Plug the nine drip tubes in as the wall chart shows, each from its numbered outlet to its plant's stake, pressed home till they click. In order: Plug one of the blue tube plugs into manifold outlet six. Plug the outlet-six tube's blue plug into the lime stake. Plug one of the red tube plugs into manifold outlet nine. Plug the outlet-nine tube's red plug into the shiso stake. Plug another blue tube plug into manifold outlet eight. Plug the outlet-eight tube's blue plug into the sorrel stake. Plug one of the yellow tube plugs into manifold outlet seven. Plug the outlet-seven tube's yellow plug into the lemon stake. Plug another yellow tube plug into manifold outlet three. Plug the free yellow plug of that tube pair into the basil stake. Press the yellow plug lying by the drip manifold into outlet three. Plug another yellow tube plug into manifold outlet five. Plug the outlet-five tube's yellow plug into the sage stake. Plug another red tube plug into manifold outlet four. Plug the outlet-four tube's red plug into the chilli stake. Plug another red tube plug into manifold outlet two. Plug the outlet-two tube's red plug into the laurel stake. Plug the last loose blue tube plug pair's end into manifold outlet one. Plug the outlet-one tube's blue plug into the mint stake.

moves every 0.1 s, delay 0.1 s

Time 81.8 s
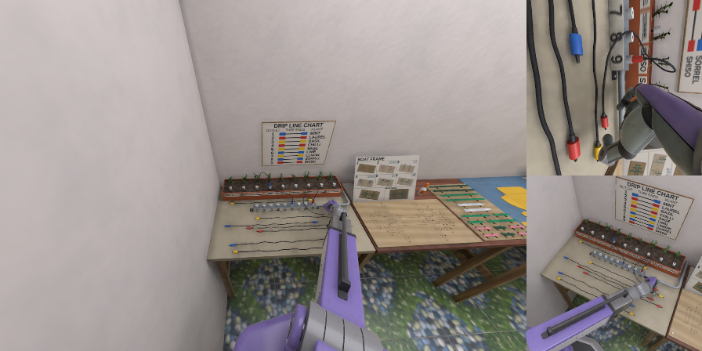C540 R607717418560576524455507589026t516516608i517576606m507537587r491531578l482532570e581665361

Rt501509497i500495500
Rt500504499i501496498m500499499
R500499500t501510497i502488495m500498496r500499496l501499498
Rt500500499i500499500m499500500r500500499l500500501
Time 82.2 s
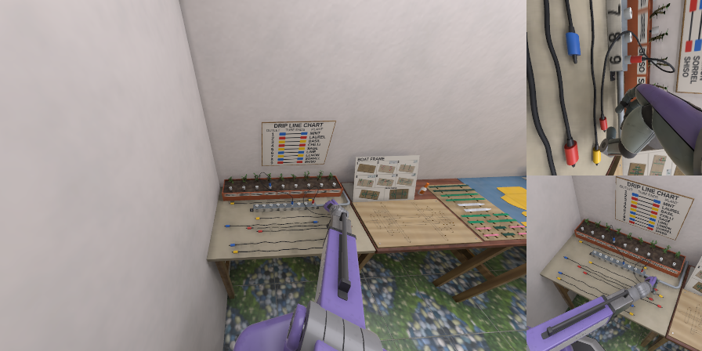C540 R607717419559576526454506589012t517525604i518568604m507536586r491531578l482532570e582666362

Rt500501500i499501501m500501501l500500501
Rt500499501i499505502r500500501
R502503500500502499500i500500501
R507508502501506496500i500499500
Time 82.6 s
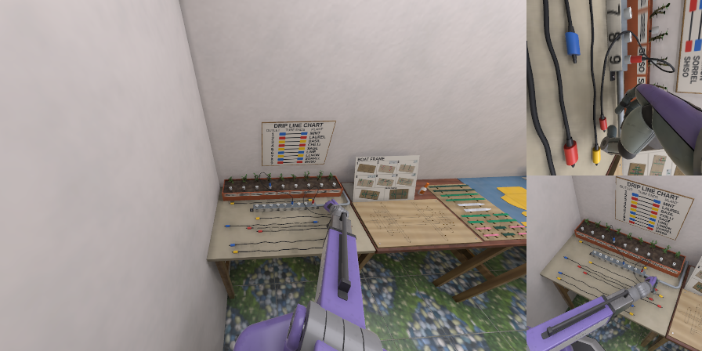C540 R607717419559576525454506589009t517527604i518567605m507537586r491531578l481532570e582666362

R509513503502509494500t500505498i501494498m500499498r500499497l501500499
R508514503503509494500t500501500i500499500m500500501r500500499l501500500
R505513502502507496500t500501501i500501501r500501500
R504511501t500499501r500500501
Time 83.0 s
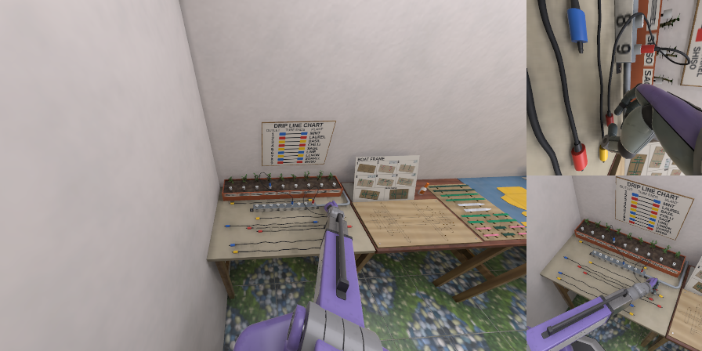C540 R610722420567572521464506593005t517530603i518564604m507536586r491531577l482532570e580671363

R502508500
hold
Rt500503500i500497500
Rt500505500i500496500
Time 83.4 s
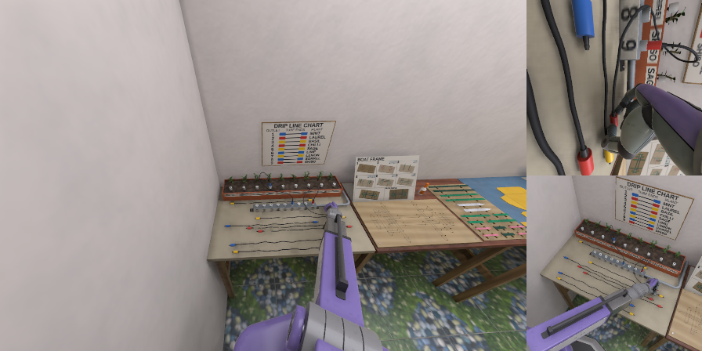C540 R611724420568571520466506594006t517529604i518565604m507537587r491531578l482532570e579674365

R501504499500500499500
R501504499t500504500
Ri501496500
hold
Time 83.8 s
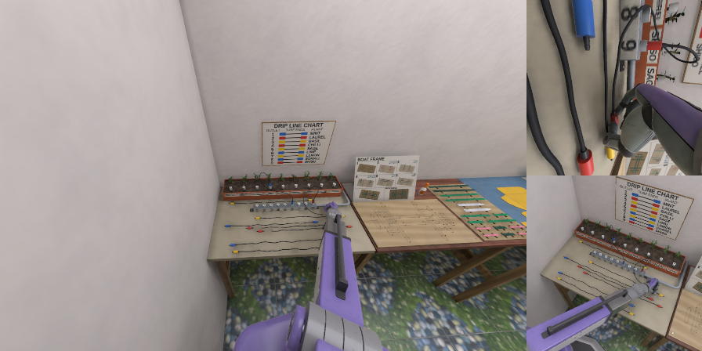C540 R611723421568570521467505594001t517534604i518564604m507537587r491531578l482532570e579674364

Rt501502500
Rt501502500i501496500
Rt501503500
Rt500498499i500500501
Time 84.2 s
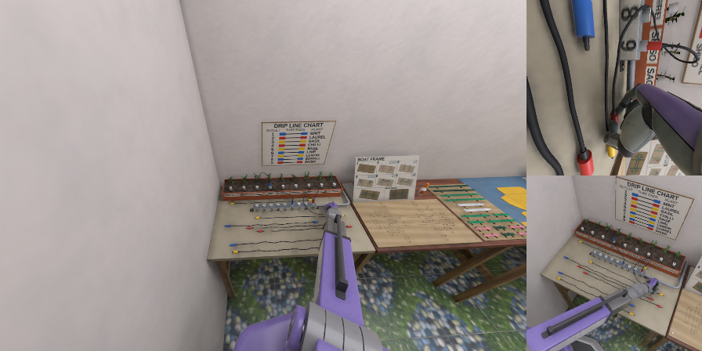C540 R611723421568570521467505594000t517536605i518563604m507537587r491531578l482532570e579674364

Rt501507495i501491496m500499498r500500498l500500499
Rt502516490i503483490m500498496r500499496l501500497
Rt503521485i505478484m500498496r500499496l502499496
Rt504521485i504480486m500498496r500499496l502500496
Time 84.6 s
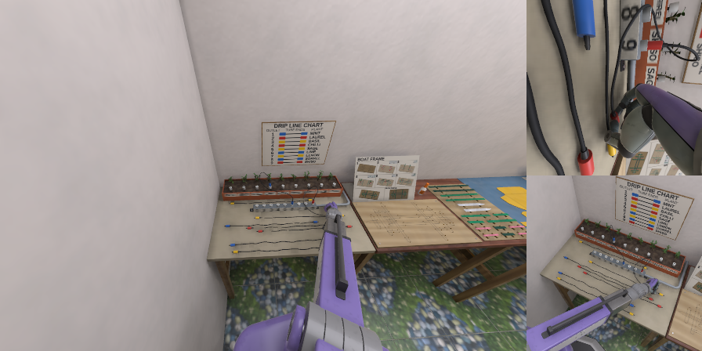C540 R611723421568570520467505594000t517537603i520560602m507535584r492531576l482532568e579674364

Ri503481487m500498496r500499496l502500496
R501503499499500500500m500498496r500499496l501499496
R501503499t504522485m500499496r500499496l501499496
Rm500499496r500499496l500499496
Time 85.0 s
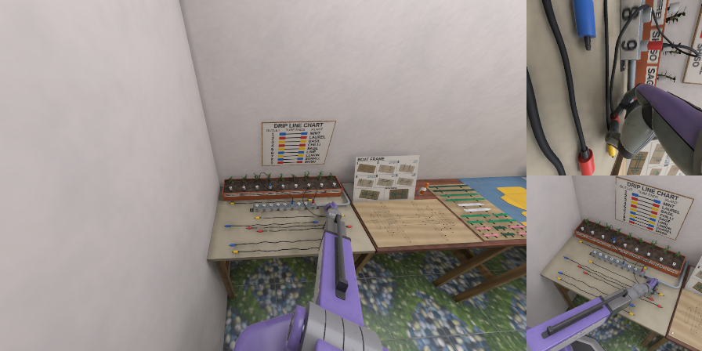C540 R611724420568571520467506594000t516538603i519560602m507533580r492529572l484531562e579674364

Ri504480486m500499496r500499496
Rt505522484m500499496r500499496l500500498
Rm500499496r500499496l500501498
hold
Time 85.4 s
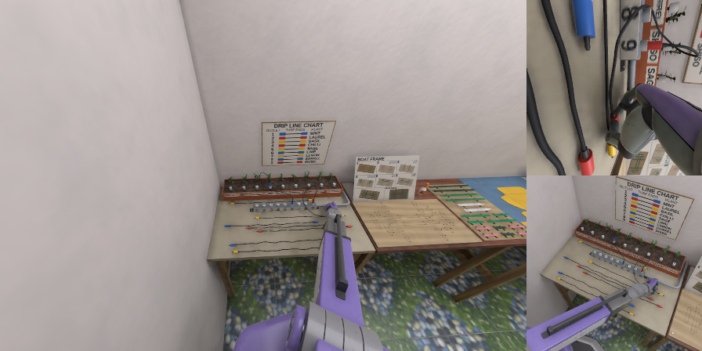C540 R611724420568571520467506594000t516538604i519560603m507532575r492528568l483530558e579674364

R501500499i504480486m500500497r500500497
R501496499
R501491500
R501485500500500500500t504521485i504481487m500501498r500501498l501500500
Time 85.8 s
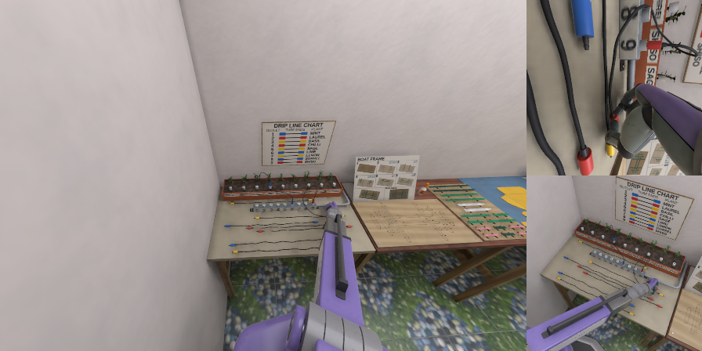C540 R611723420568571520467506594000t517538604i519560603m507532571r492528565l483531557e579673364

R500481500500501502500t503517489i503485491r500500497l501500499
R500476500500503505500t502512492i502489494m500500498r500500497l500500498
R500469501500505509500t502511493i502490495l500500499
R500462501500506513500l500500501
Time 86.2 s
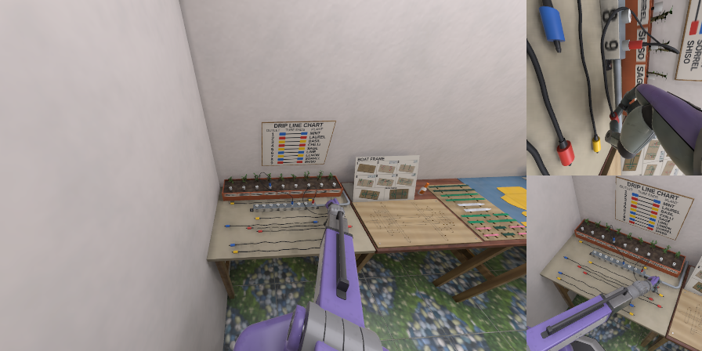C540 R611715420565573518469505595000t517537604i519560603m507532569r492528563l483531555e579667364

R500454502500508516500r499501499
R500449503500509518500
R499446504500510518500t502513492i502488493m500501501
R498445505500510519500t503515490i503486491
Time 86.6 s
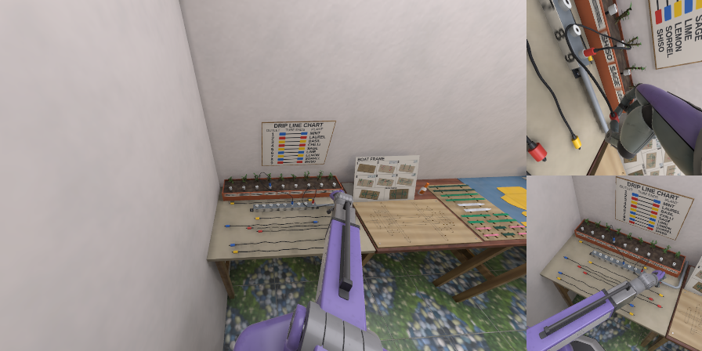C540 R610698421550586512479499598000t517537604i519560604m507532569r492529563l483531556e583651366

R496446507500509519500t503518488i504484489
R495445509500509519500t503520486i504482487r500500499
R493446511500510519500t504522484i505480485
R491449513500510519500t504523483
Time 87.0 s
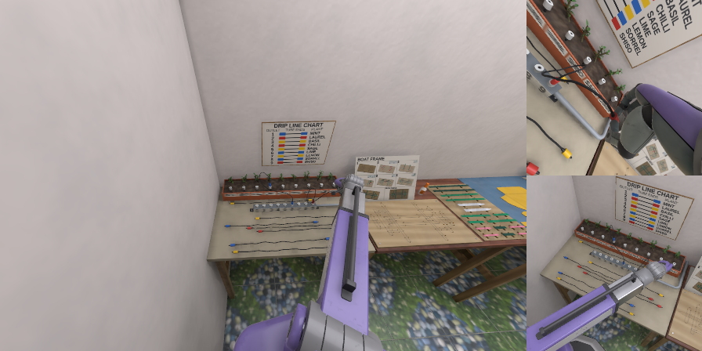C540 R607677424528596507492495600000t516538604i519560603m507533570r492529563l483531556e588631370

R487452518501510519500
R483457522501510519500l501500501
R478463527500510519500
R473470531500509519500
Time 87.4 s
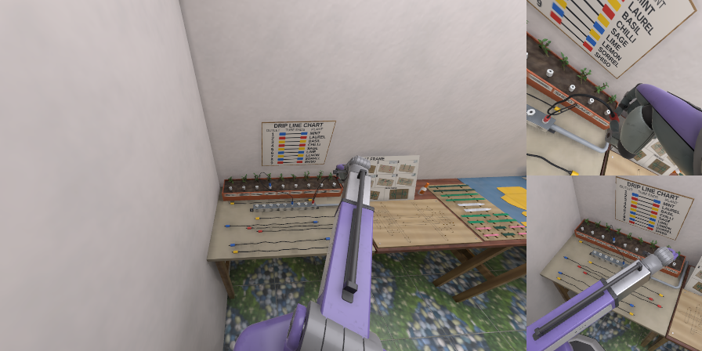C540 R601660431504600505507494600000t516538604i519560604m507533570r492528563l483531556e590614377

R469481535500509519500
R467491537501510520500
R468503537501510519500
R469513535501510519500
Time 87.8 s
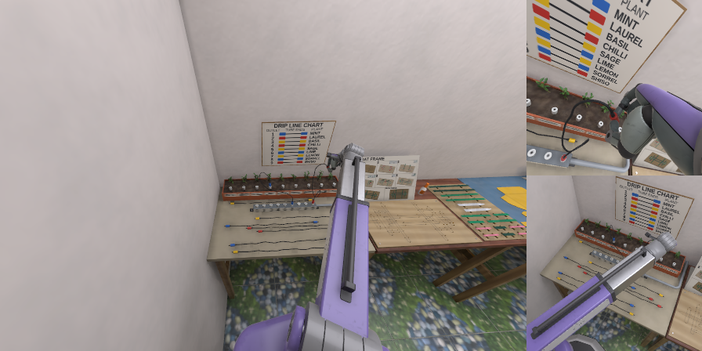C540 R588653445479598506521498598000t516538604i519560604m507533570r492528563l483531556e588608389

R472525531501509519500
R476535527501509520500
R482543521501510520500
R487548515501510519500
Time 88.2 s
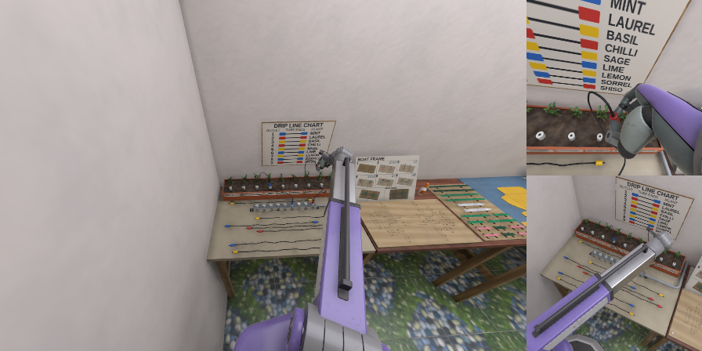C540 R577663457456589511532505595000t516538604i519560603m507533570r492528563l483531556e585617400

R491552509501510519500
R495553505500510518500
R498549502500509516500
R500542500501507513500
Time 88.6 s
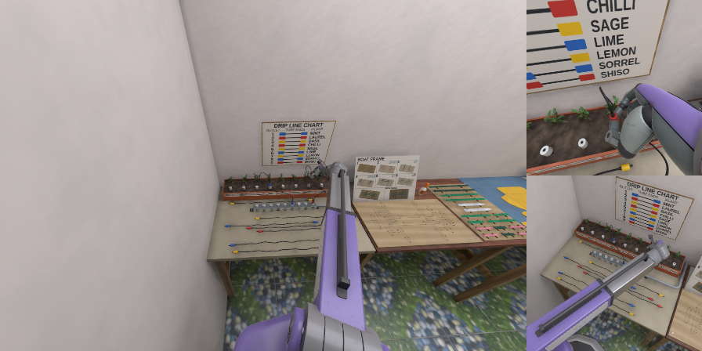C540 R573682461437576518542514590000t516538604i519560603m507533570r492528563l483531556e586638403

R501532499501504509500
R501523498500502504500t504519486i504483488
R500513499500501501500t503515490i503487491m500499499r500500498l500500499
Rt503511493i502490494
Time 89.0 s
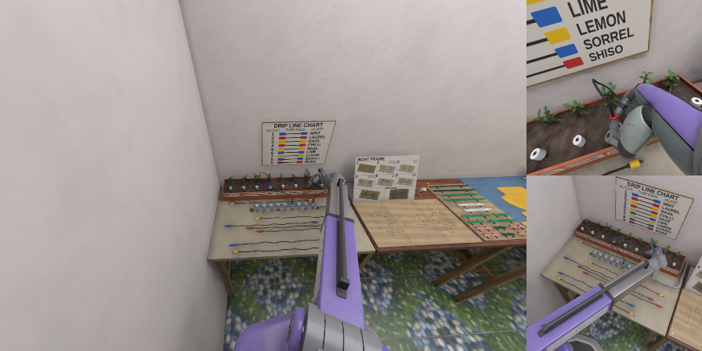C540 R573694462430568522545518587000t517538604i519560603m507533570r492528563l483531556e589652402

R500500499r500500499l501500500
Rl501500501
hold
hold
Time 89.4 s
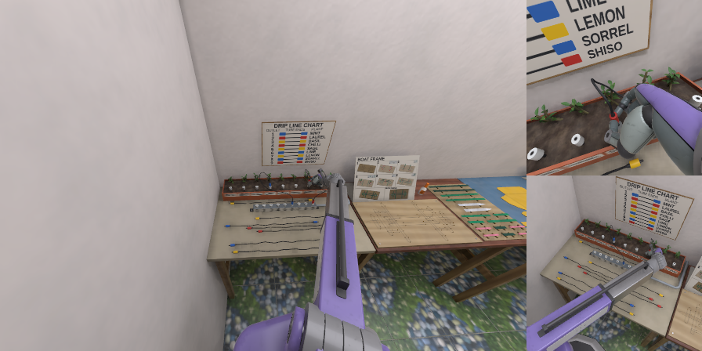C540 R573695462430568522545518587000t517537604i519560603m507532569r492528563l483531555e588653402

R501500499502500499500
R502501498505500499500
R501503498
R500503499
R499505500
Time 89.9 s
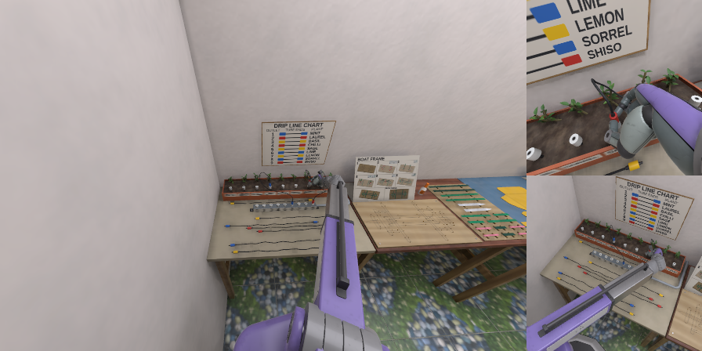C540 R574696461431568525545514588000t517537604i519560603m507532569r492528563l483531555e589655400

R499506500
R499507499
R499508500t501514492i502489494m500501501l500500502
R499509500t501516490i503487492
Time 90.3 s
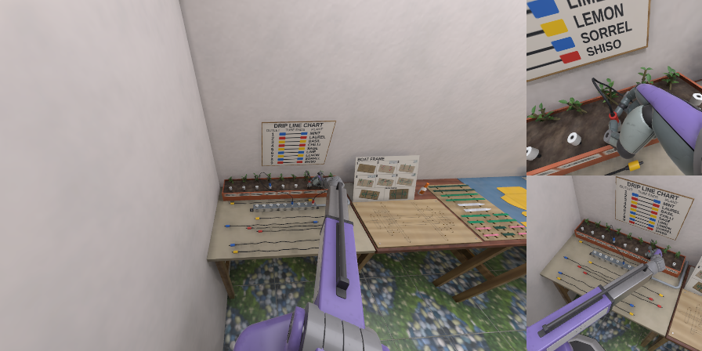C540 R574698462431568525546514588000t518537604i519559603m507532569r492528563l483531555e588657400

R498509500t501518488i503485491
R498510500t502521486i504483489l501500501
R498511500t502523484i504482488
Rt502524483i504482488
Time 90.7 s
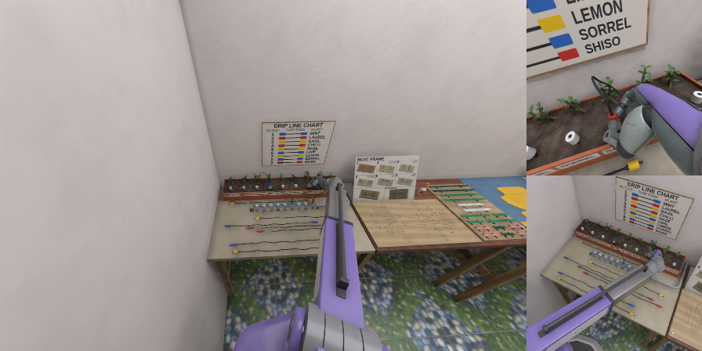C540 R574699462431568525546513588000t518537604i519558602m507533570r492528563l483531556e588659401

hold
hold
R497502501
R497498501t501519488i503486492
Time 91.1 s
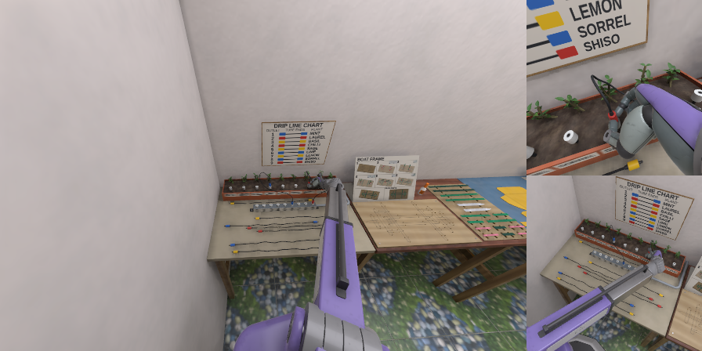C540 R574700462431568525546513588000t518537604i519558602m507533570r492528563l483531556e589659401

Rt500507496i501495497r500500499
R497498501t500499500i500500499r500500499l500501500
Ri500501500r499500500l499500500
R498499500t501499500i500501500r499500500l500499500
Rt501498500i500501500r501500500l501500500
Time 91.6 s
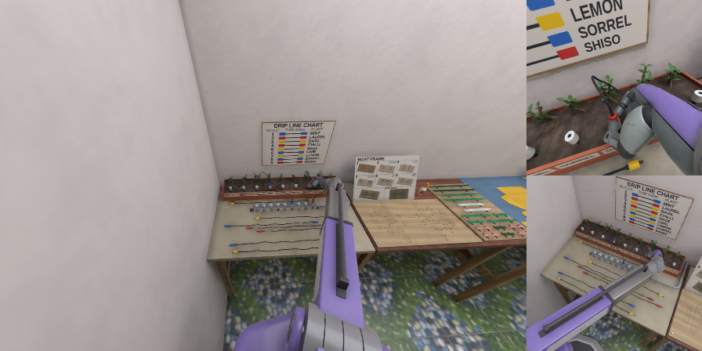C540 R573700462431568525546514588000t517536604i519560602m507533570r492528563l482531556e588658400

Rt501496501i499502501r501500500l501500500
R499499500t501492501i499507502m500500504r500500503l500500502
Rt500491501i498510503m500501505r499501506l500500508
Rt500494500i499508502m499502511l500499509
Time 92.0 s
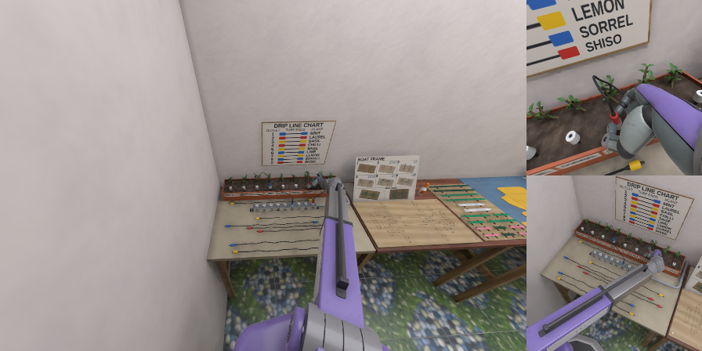C540 R573700462431568525545514588005t518529605i518565603m507533572r493528565l483531557e588659400

Rt499498499i499503501m499502509r499502509l500501507
Ri500499500m499503508
Rm500501503r499502506l500501502
Ri500499500m500501503l500501505
